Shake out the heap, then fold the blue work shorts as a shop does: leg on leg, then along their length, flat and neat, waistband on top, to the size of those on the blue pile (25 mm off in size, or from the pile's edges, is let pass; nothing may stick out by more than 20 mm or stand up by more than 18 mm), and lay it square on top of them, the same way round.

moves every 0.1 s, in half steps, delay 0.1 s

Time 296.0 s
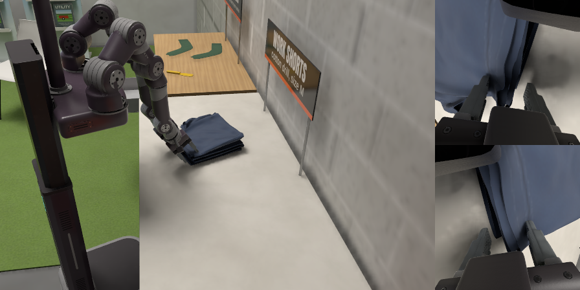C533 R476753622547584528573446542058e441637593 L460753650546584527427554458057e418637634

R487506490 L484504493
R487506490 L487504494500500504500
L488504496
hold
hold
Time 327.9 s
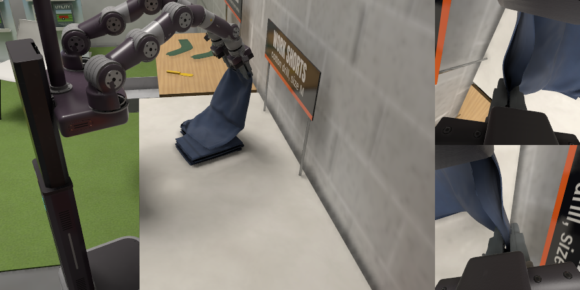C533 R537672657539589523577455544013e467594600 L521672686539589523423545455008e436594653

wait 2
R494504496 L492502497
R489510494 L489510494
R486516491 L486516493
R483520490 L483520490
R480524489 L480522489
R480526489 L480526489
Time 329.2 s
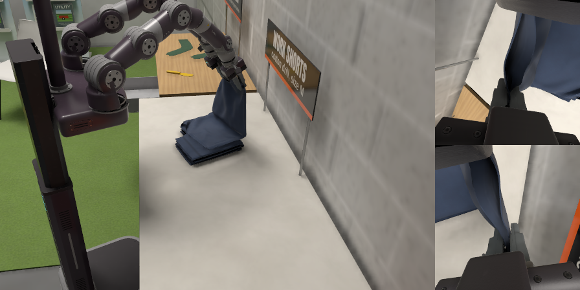C533 R530684653539589523577455545013e466593600 L513683682539589523423546455008e435592652

R475528486 L477528486
R475528486 L475526486499502498500
R475528486 L475526486
R477526486501500497500 L475524486502500499500
R474526484 L475526486
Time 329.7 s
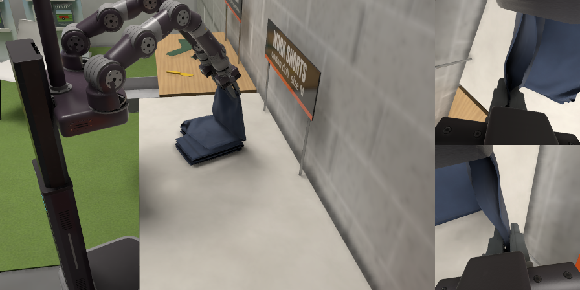C533 R525692650539589523577455545013e465593600 L508691679540589522423546456008e435592651

R474526484501500497500 L474526484501500497500
R474526484501500497500 L474526484500500496500
R472526483501500497500e497506503 L472526483503500497500e500510496
R470524484501500497500e500504504 L472524483503500497500e497512493
R469526482501500497500e500504506 L472526483e490518491
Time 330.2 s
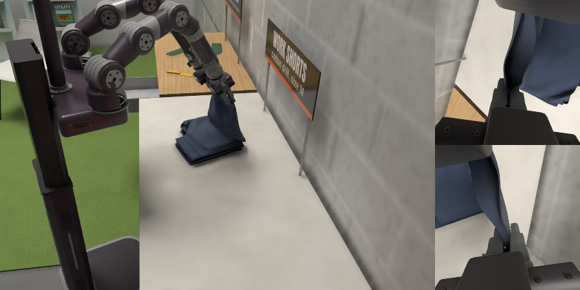C533 R519699646541588523576452544013e464594601 L502699675542588524424548456008e435594650

R469528482503500497500e500504506 L472526483502500495500e480526489
R472528483503500497500e500504506 L472526483e473530487
R472528485503500497500e502508506 L472526483502500495500e471534488
R472528483502500495500e500510506 L470528484e471536486
R472526483504500494500e499510507 L471528486503500497500e469536487
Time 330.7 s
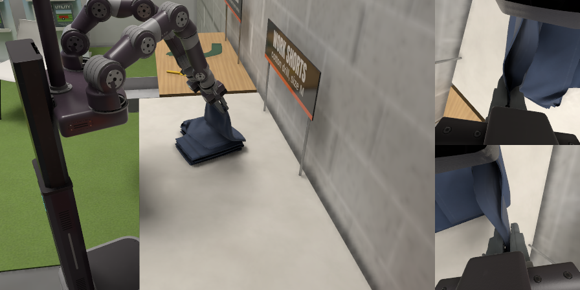C533 R512706643544586525574449544013e464595603 L496706671545586526426552457007e429600647

R474526484e500508504 L471528486503500497500e471536486
R476528484503500497500e502512506 L472528485502500495500e471536488
R476528484502500495500 L474528484502500495500
R475528486504500494500 L475528486504500494500
R475528486504500494500 L475528486504500494500
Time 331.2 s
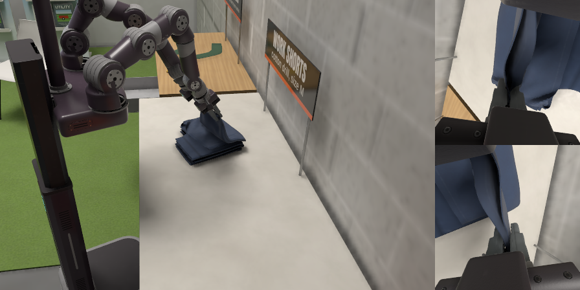C533 R506714639547584528572445542013e463600606 L489714668548583527428555458007e421609643

R474528484502500495500 L475528486504500494500
R474528484502500495500 L474528484504500494500
R477530486503500492500e499518509 L475528486503500492500e476534488
R477528486505502491500e499520509 L477528486503500492500e484530491
R477530486503502492500 L475530486504500494500e493526492
